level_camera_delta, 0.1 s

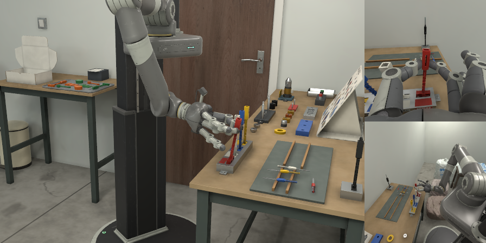R 182 413 1322, 88 17 -45, -46 6 -88, 10, tips 0 -18 175, 30 94 176, 0 16 177, -30 105 172. Base. Camera 556, 0 28 96, 100 -2 0

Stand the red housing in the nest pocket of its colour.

R489503512490500491490t500522490i500500500m500465481
